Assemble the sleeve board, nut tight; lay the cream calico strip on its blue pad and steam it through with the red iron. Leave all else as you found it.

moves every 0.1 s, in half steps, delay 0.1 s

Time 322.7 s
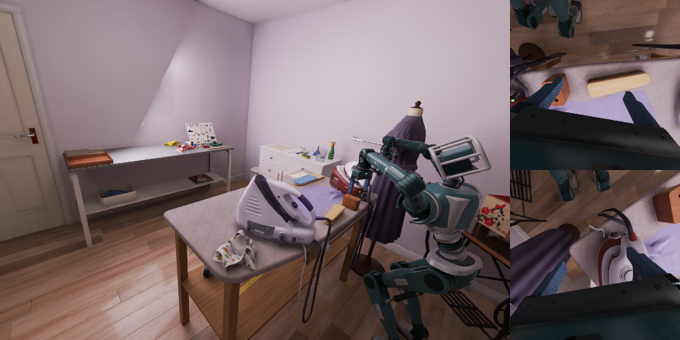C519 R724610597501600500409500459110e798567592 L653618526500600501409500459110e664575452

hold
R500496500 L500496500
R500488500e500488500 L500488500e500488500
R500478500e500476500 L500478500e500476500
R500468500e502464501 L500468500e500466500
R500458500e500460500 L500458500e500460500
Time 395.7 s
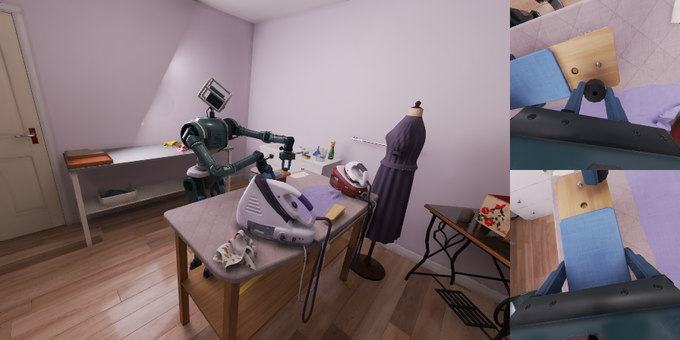C519 R535638611544579542568502426099e450613547 L568630629500600500597500526037e532583694

hold
hold
hold
L497502510
L492504522
L489506535
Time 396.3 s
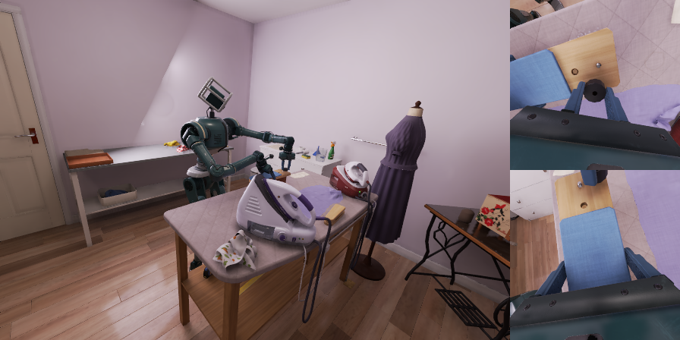C519 R535638611544579542568502427099e450613547 L567630630500600500597500525037e532583695

L487506541
L489510532
L495512519
L499510507
L499508502e500496503
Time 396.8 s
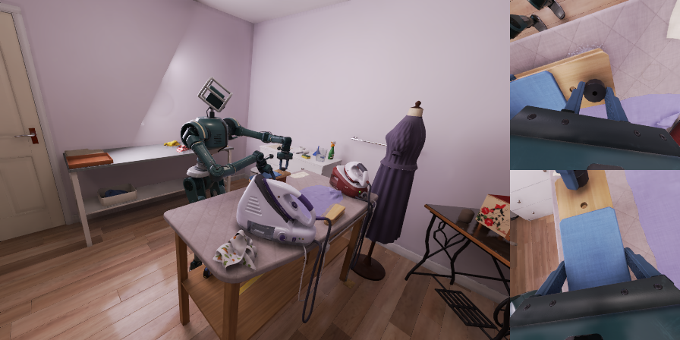C519 R535638611544579542568502426099e450613547 L565633638500600500597500525037e530585704

hold
L500500500
hold
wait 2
L500502500
L500504500
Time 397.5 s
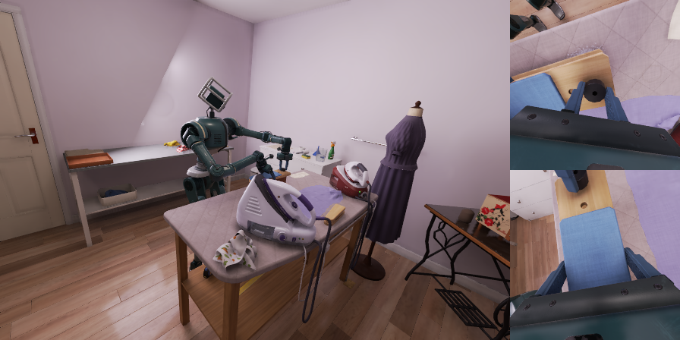C519 R535638611544579542568502426099e450613547 L564634638500600500597500525037e531585704

L500504500
L500504500
L498504499
L498504499500522500500
L498504499500560500500
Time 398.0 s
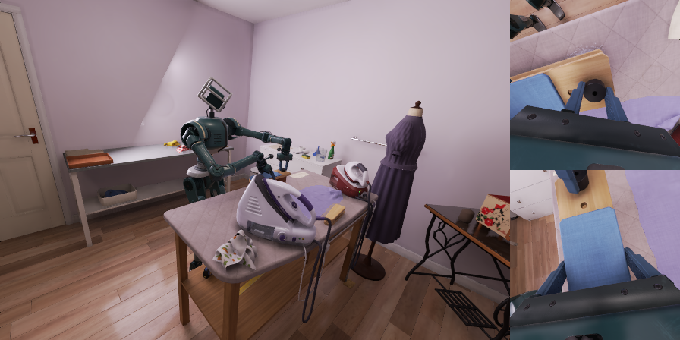C519 R535638611544579542568502427099e450613547 L565634638500600500598500520037e530585704

L498504499500586500500
L498504499500594500500
L498504499501598498500
L497504500501598498500
L497504500501598498500
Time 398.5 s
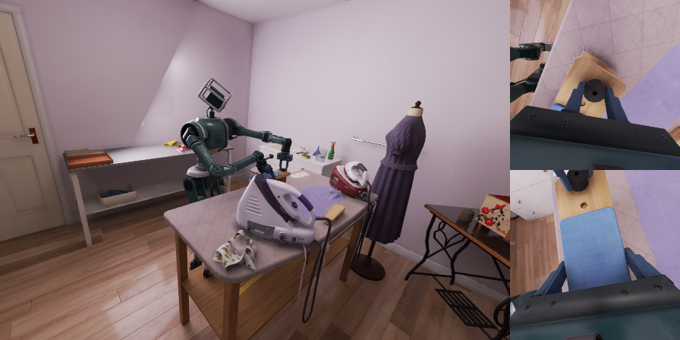C519 R535638611544579542568502427099e450613547 L565634638500600500585500447037e531584704

L497504500501598498500
L497504500501596498500
L497504500502596501500
L497504500502598501500
L496504502503598500500
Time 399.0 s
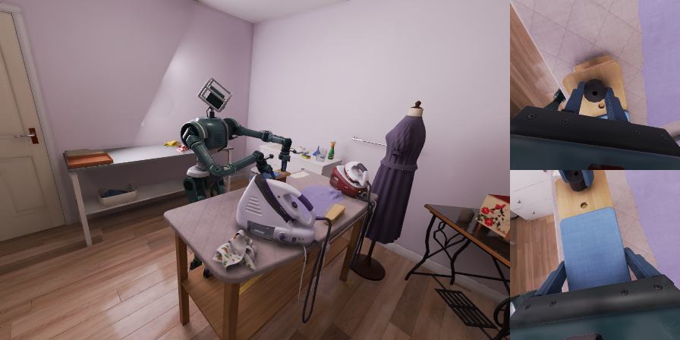C519 R535638611544579542568502426099e450613547 L565634638500600499512499401037e531583704

L496504502503596500500
L496506502503596500500
L496504502503594500500
L496504502503566500500
hold
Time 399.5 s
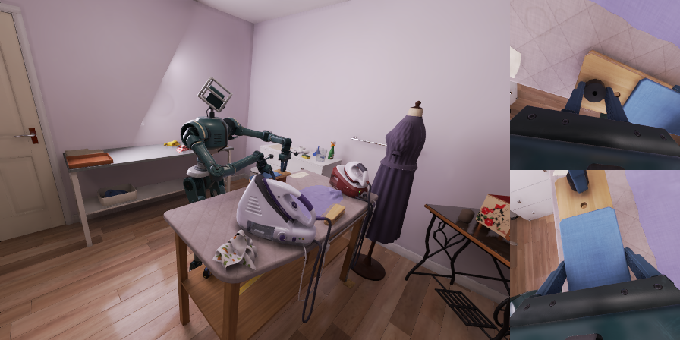C519 R535638611544579542568502427099e450613547 L565634638500600499433499426037e531583704

hold
L497504503503502500500
hold
hold
L497500503
L497498503
L497496503
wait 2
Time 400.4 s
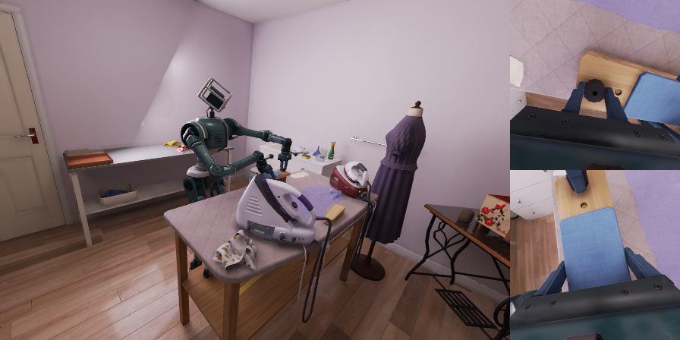C519 R535638611543579542568502427099e450613547 L565634638499600499429499430037e531583704

hold
L499498502
L499500502
hold
hold
L499502502501500498510
L499502502501500498508
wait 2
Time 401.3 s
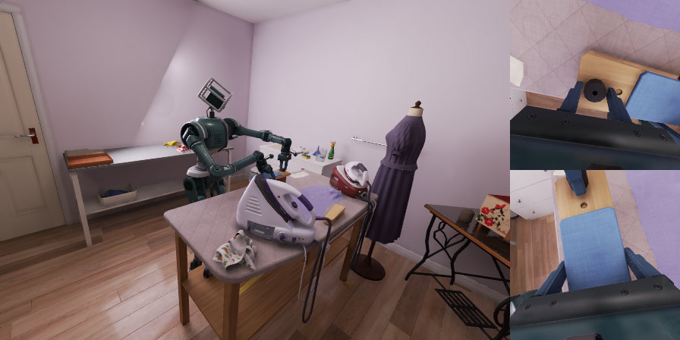C519 R535638611543580542568502427099e450613547 L564635639500600500429500430045e531583705

L500498497500486500500
L500498497500460500500
L500500500500430500500
L499500502500406500500e500502500
L500500500500392500500
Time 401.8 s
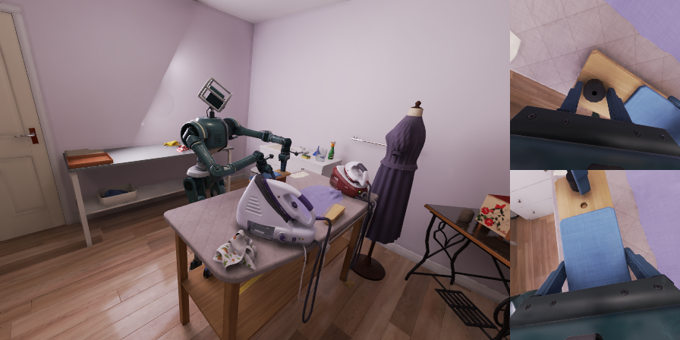C519 R535638611543580542568502427099e450613547 L564635638500600500460500409045e531583704

L500498500498390499500
L500500500497390500500
L500500500499388502500e498506499
L500500500499386502500
L500498500500388500500
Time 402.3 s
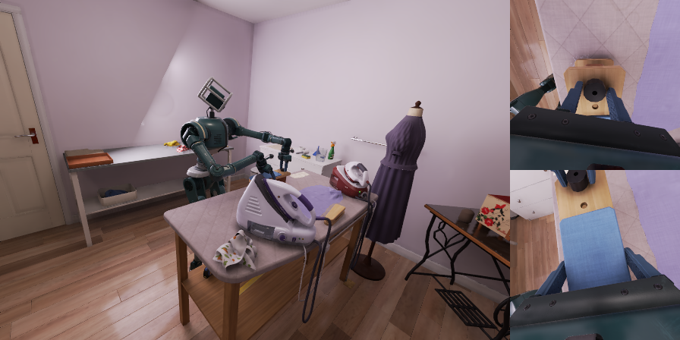C519 R535638611543580542568502427099e450613547 L565634638500600500567500425045e530585704

L499500502500390500500e499504502
L500500500499388502500
L500500500497388500500
L500500500499388502500
L500498500500388500500
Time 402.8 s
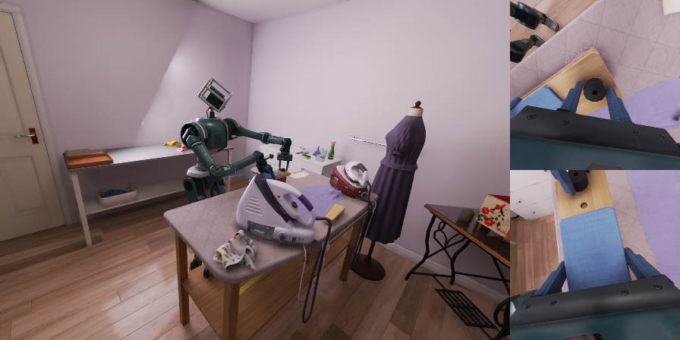C519 R535638611543579542568502427099e450613547 L564634638500600500600500509045e530587704

L500498500500390500500e498504499
L500500500497388500500
L500500500497388500500
L500500500499388502500
L500498500499388502500
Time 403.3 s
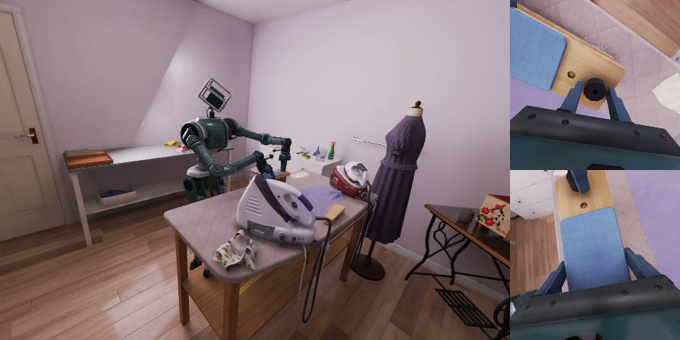C519 R535638611543579542568502427099e450613547 L564634638500600500543500590045e530590703

L500500500499388502500e498506499
L498500499499388502500
L500500500500388500500
L500500500500388500500
L499498502497388500500
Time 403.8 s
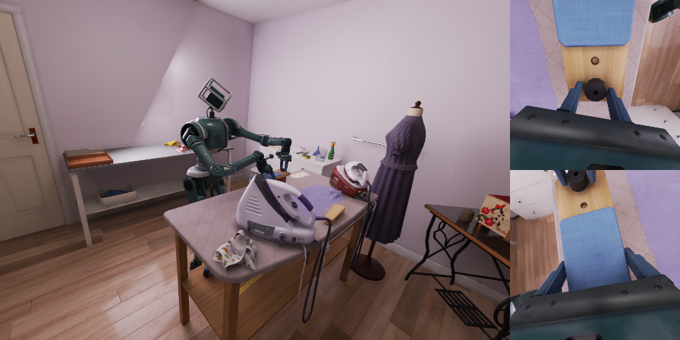C519 R535638611543579542568502427099e450613547 L564634638500600500443500582045e529592702

L499498502497388500500e496510502
L500500500500400500500
L501500498500416500500
L500500500499444502500
L499500502500476500500
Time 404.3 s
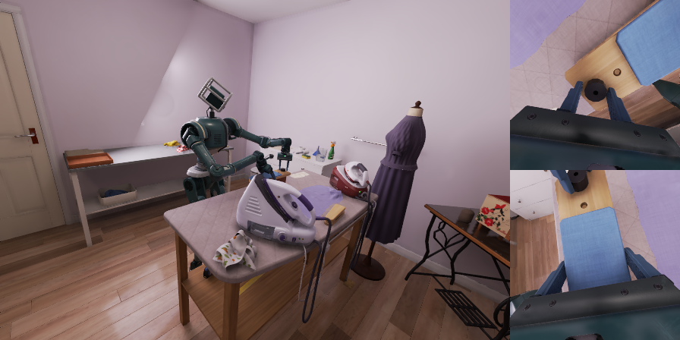C519 R535638611543579542568502427099e450613547 L564634638500600500400500507045e528596701

L500500500500494500500
L500500500
L500500500500500500460
L500500500500500500460
L500500500500500500460
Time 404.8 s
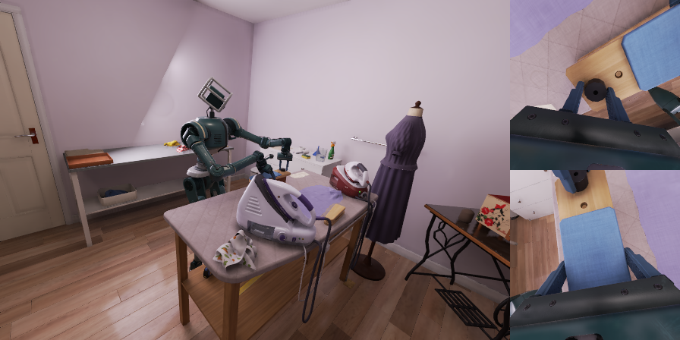C519 R535638611544579542568502427099e450613547 L564634638500600500400500501038e528596700

hold
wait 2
L502500501500526500500
L502500501501554498500
L500500500501580498500
L500500500501600498500
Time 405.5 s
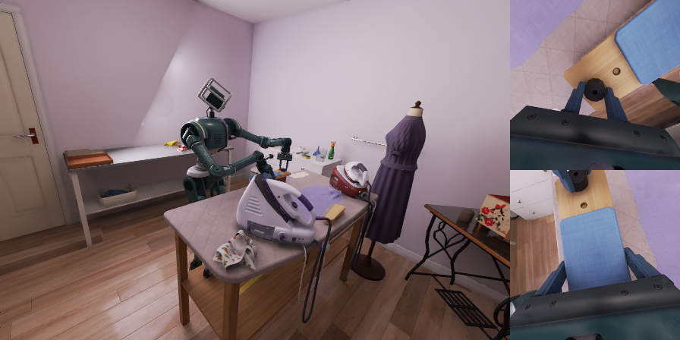C519 R535638611544579542568502427099e450613547 L564634638500600500404500527037e528595701

L500500500501610498500e505480509
L500500500501612498500
L500500500501612498500
L500500500501612498500
L500500500501612498500
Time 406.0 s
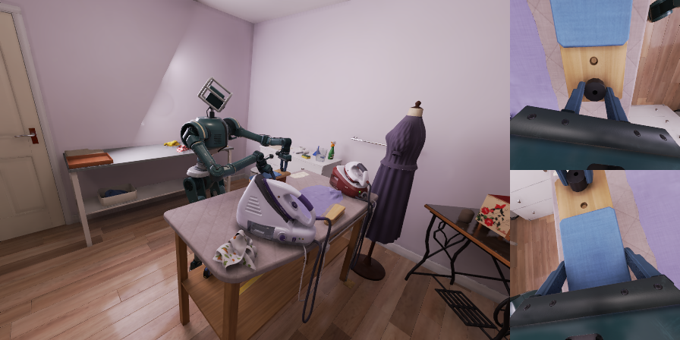C519 R535638611544579542568502427099e450613547 L564634638499600500463500593037e529592702

L500500500501610498500
L500500500501612498500
L500500500503612497500
L500500500503612497500e503484505
L500500500503612497500
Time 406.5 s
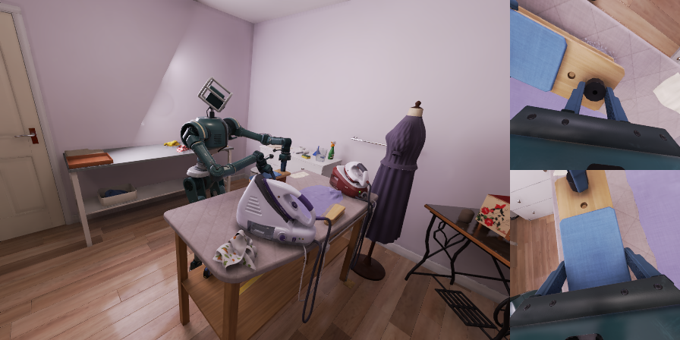C519 R535638611544579542568502427099e450613547 L564634638499600499561501579037e530590703

L500500500503612497500
L500500500503614497500
R498498499 L500500500503614497500
L500500500501610496500
L498500499500612497500
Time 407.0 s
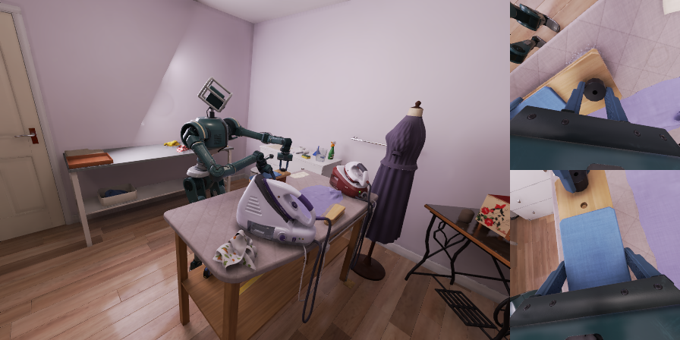C519 R535638611544579542568502427099e450613547 L564634639499600500599501487037e530587703

L498500499500612497500e502488504
L498502499500612497500
L498502499500612497500
L498502499501614498500
L498502499500612500500
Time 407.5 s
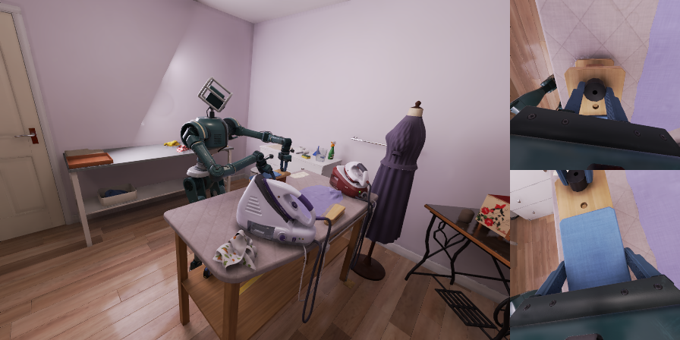C519 R535638611544579542568502427099e450613547 L565634638500600500539500408037e531584704

L498502499500610500500
L498502499501610498500e503488500
L498502499501592498500
L498502499501566498500
L498502499501536498500
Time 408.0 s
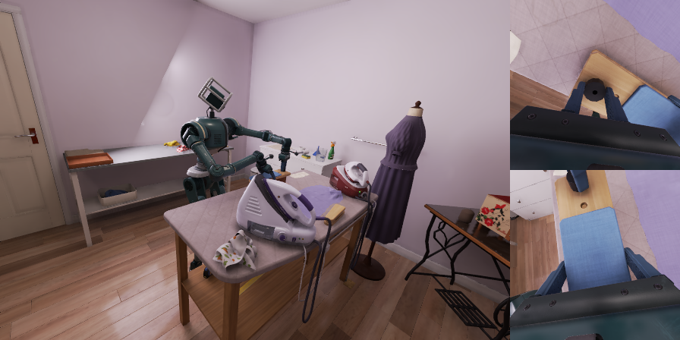C519 R535638611544579542568502427099e450613547 L565634638500600500445500417037e531582704

hold
hold
L500500500500500500500
hold
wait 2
L500500500500500500510
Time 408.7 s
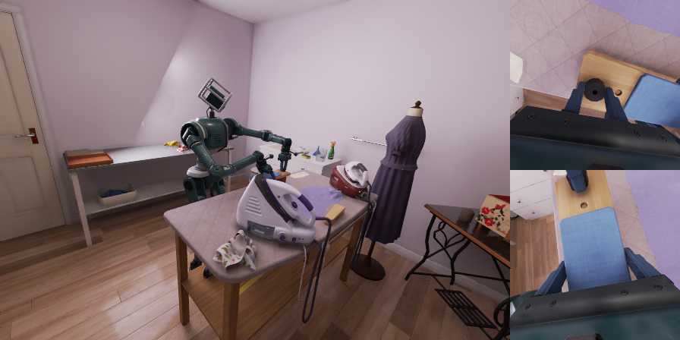C519 R534638611544579542568502427099e450613547 L565634638500600499432499427037e531582705

L500500500500500500508
hold
hold
L500500500500496500500
L500500500501476498500
L500500500500450500500
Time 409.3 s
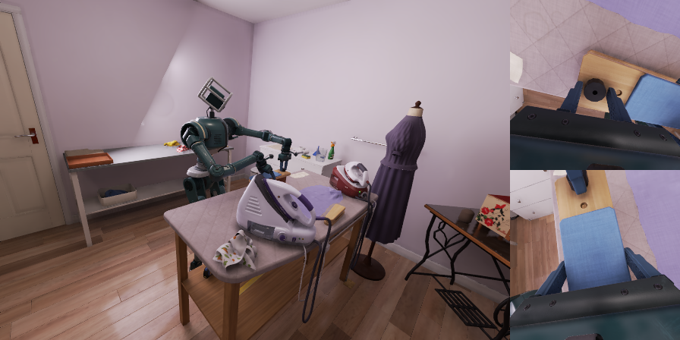C519 R534638611544579542568502427099e450613547 L565634638500600499433499426045e531582704

L498500499500424500500
L499500502500402500500
L499498502498392499500
L500498500497388500500e500502500
L500500500499386502500
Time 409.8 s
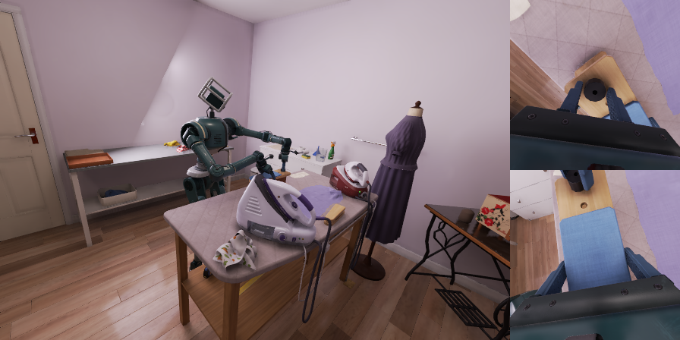C519 R535638611544579542568502427099e450613547 L565634638500600500500500400045e531584704

L500500500499388502500
L500500500500390500500
L500498500500388500500
L500500500499388502500e499502502
L500500500497390500500
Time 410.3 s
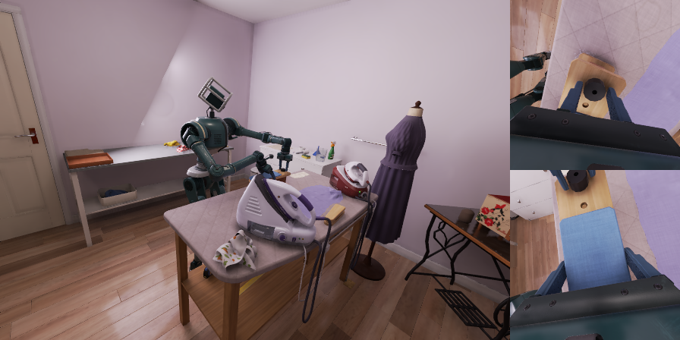C519 R534638611544579542568502427099e450613547 L565634638500600500587500450045e530586704

L500498500500390500500
L497500500499390502500
L500500500497388500500
L500500503499386502500
L500498500500388500500e499506494
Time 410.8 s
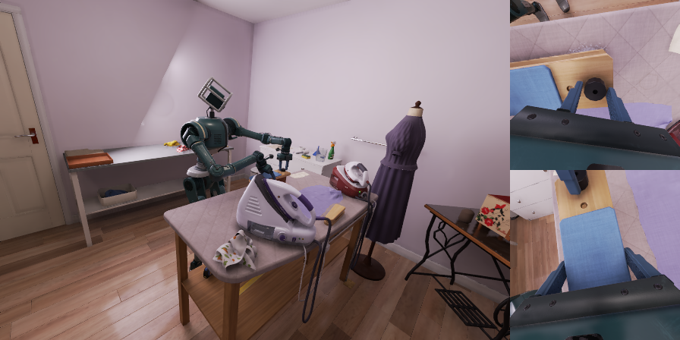C519 R534638611544579542568502427099e450613547 L564634638500600499587500549045e530588704

L500500500500390500500
L500500500499390502500
L500500500499388502500
L500498500497388500500e500506497
L498500499497388500500
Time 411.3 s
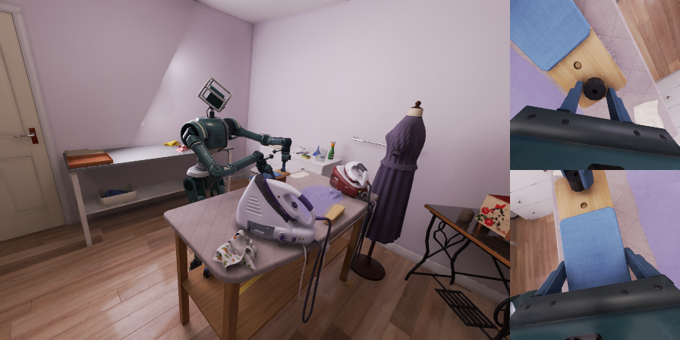C519 R535638611544579542568502427099e450613547 L565634638500600500501500600045e529591702

L500500500500388500500
L500500500499388502500
L500498500497388500500e497510497
L499500502500390500500
R500498500 L500498500500404500500
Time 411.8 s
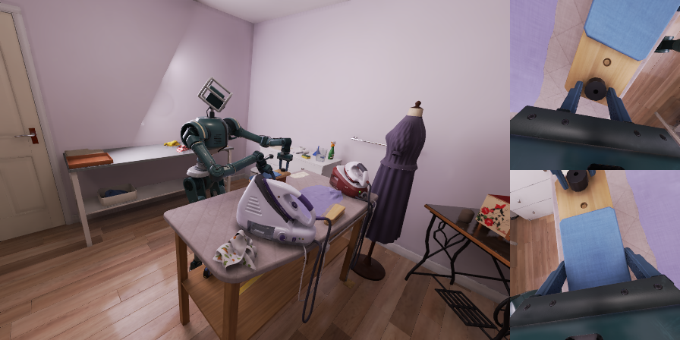C519 R535638611543579542568502427099e450613547 L565634638500600500414500551045e528594701

L500500500499424502500
L500500500499454502500
L500500500500482500500
hold
L500500500500500500460
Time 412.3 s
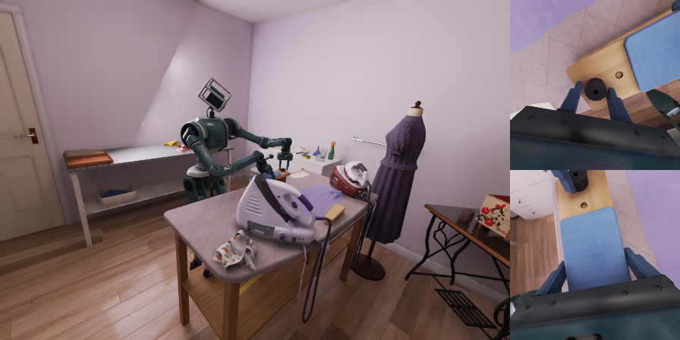C519 R535638611544579542568502427099e450613547 L565634638500600500400500496045e528597700

L499500502500500500460
L500500500500500500460
L502500501498500499490
L502500501500500497490
L502500501501500498490
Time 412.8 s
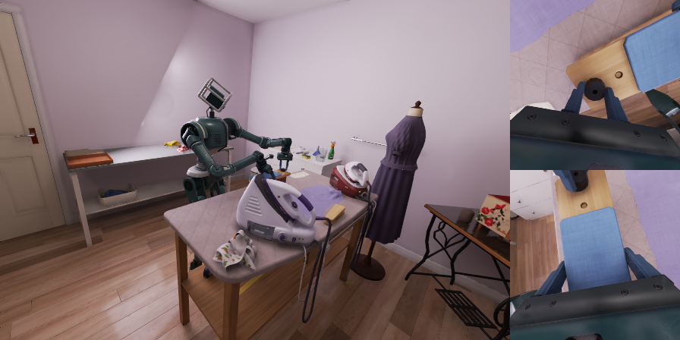C519 R535638611544579542568502427099e450613547 L564634638500600499400500496037e528597700

hold
hold
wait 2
L500500500501528498500
L500500500501558498500
L500500500501584498500e505484509
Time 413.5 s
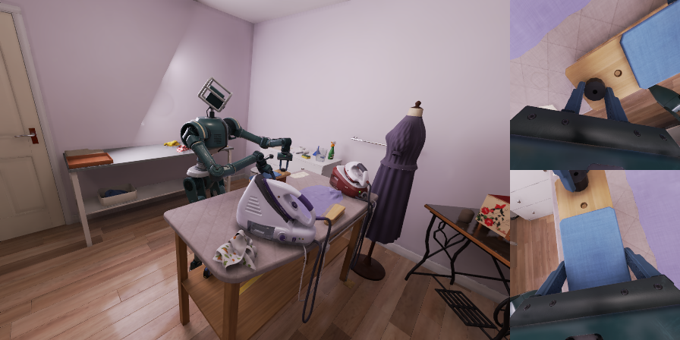C519 R535638611544579542568502427099e450613547 L564634638500600500400500510037e528596700

L500500500501602498500
L500500500501610498500
L500500500501612498500
L500500500501614498500
L500500500501614498500
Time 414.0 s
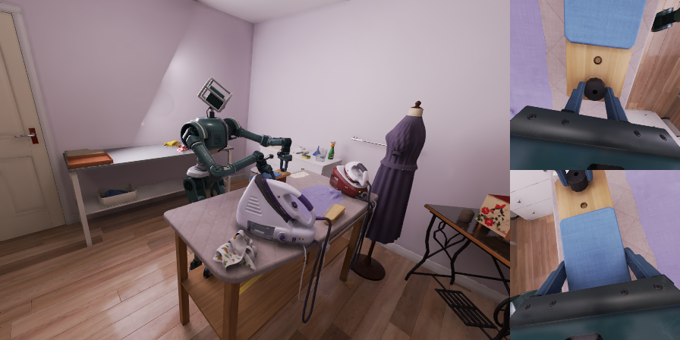C519 R535638611544579542568502427099e450613547 L564634638499600500450500587037e529593702

L500500500501612498500e503484505
L500500500501612498500
L500500500501612498500
L500500500501612498500
L500500500501612498500
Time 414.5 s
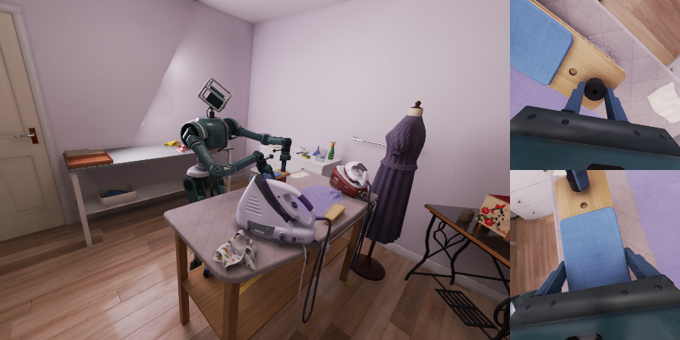C519 R535638611544579542568502427099e450613547 L565634638499600499550501587037e530590703

L500500500503612497500
L500500500503612497500e503486503
L500500500503614497500
L500500500503612497500
L500500500501612496500
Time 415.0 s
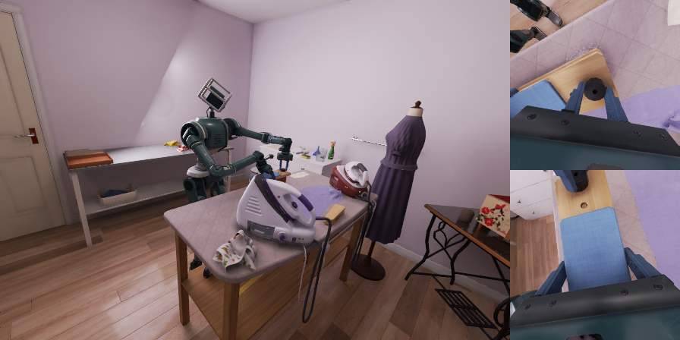C519 R535638611544579542568502427099e450613547 L565634638499600500600501500037e530587703

L500500500500612497500
L500502500500612497500
L500502500500612497500e502490504
L500502500500610497500
L500502500500612497500
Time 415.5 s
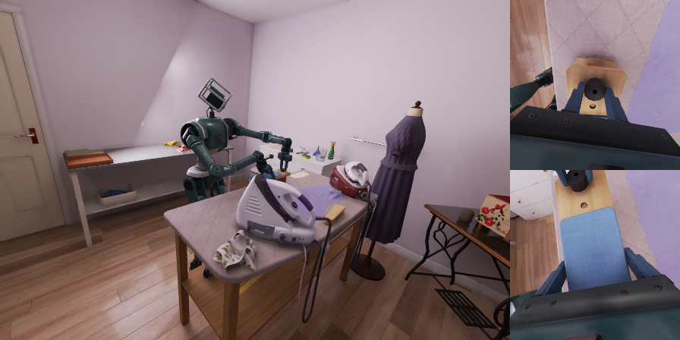C519 R535638611544579542568502427099e450613547 L565634638500600500551500414037e531585704

L498502499500614500500
L498502499500612500500
L498502499501610498500e501488506
L500502500501592498500
L500502500501570498500
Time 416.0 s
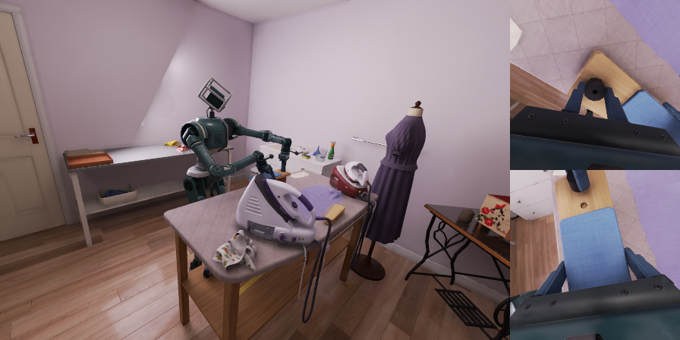C519 R535638611544579542568502427099e450613547 L565634638500600500453500412037e531583704

L500502500501538498500
L500502500501514498500
hold
hold
L498502499501498498510
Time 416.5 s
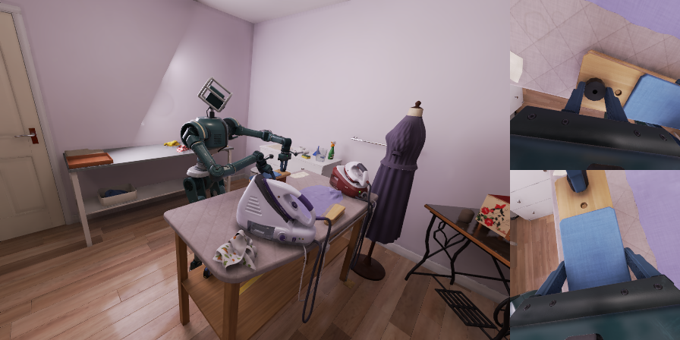C519 R535638611544579542568502427099e450613547 L565634638500600499432499426037e531582705

L498502499501498498509
L500500500
L500498503500500500500
L499498502500496500500
L500498500500472500500
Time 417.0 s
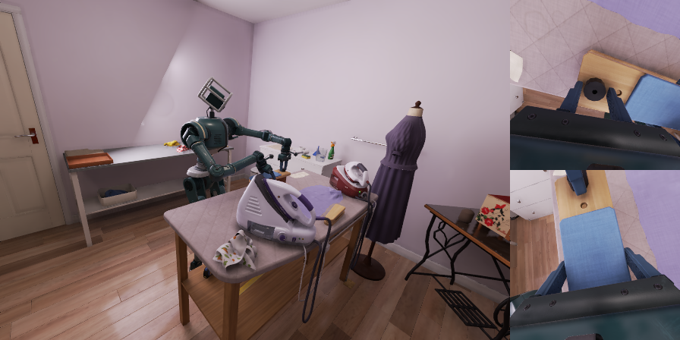C519 R535638611544579542568502427099e450613547 L565634639500600500433500426046e531582705

L500500500500444500500
L500500500500418500500
L500500500499400502500
L500498500497390500500e500502500
L500498500500388500500
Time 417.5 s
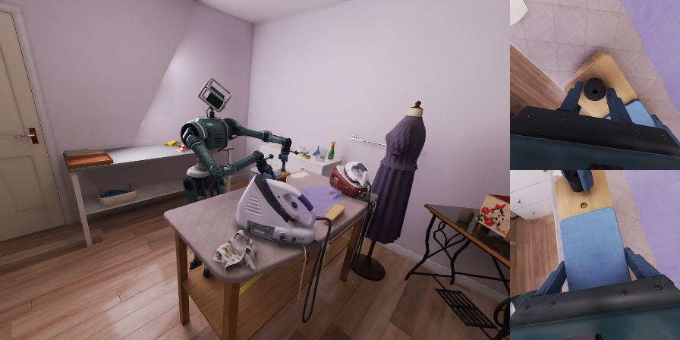C519 R535638611544579542568502427099e450613547 L565634638500600500505500400046e531584704

L500500500500388500500
L500500500499388502500
L500500500497388500500
L500500500500388500500e499502502
L497500500500388500500
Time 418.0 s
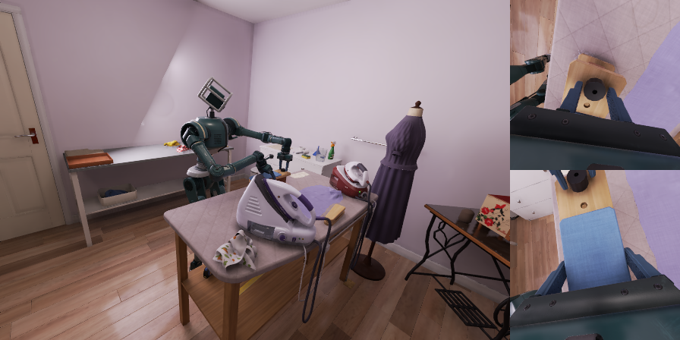C519 R535638611544579542568502427099e450613547 L565634638500600500584500445046e530586704

L498498499499388502500
L500498500499390502500
L502500501500390500500
L500500500498388499500
L498500499497388500500e497506503
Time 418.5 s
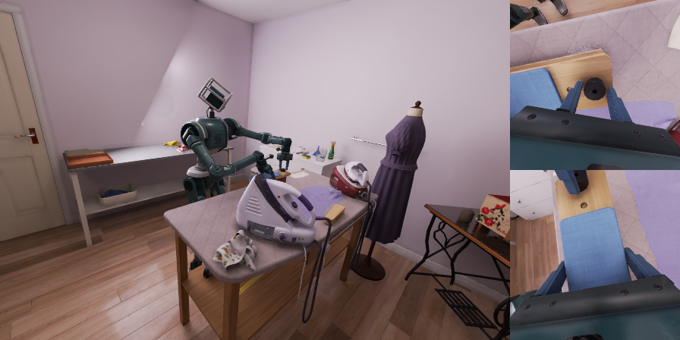C519 R535638611544579542568502427099e450613547 L565634638500600500590500544046e530588703

L500498500499386502500
L502498501499388502500
L500500500499388502500
L499500502500390500500
L500500500500388500500e497510497
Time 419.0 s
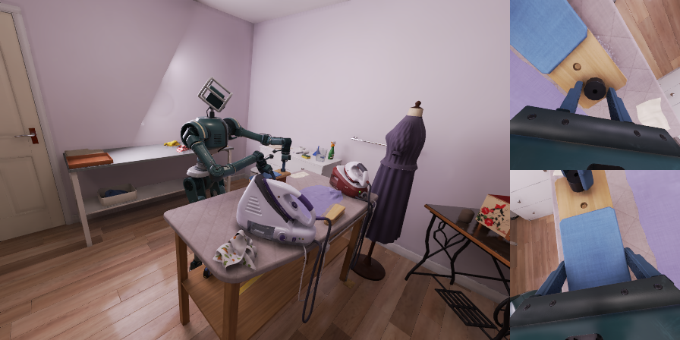C519 R535638611544579542568502427099e450613547 L565634638500600500507500600046e529590703

L498500499497386500500
L500500500497388500500
L500498500499390502500e497508497
L500498500499390502500
L500500500500390500500
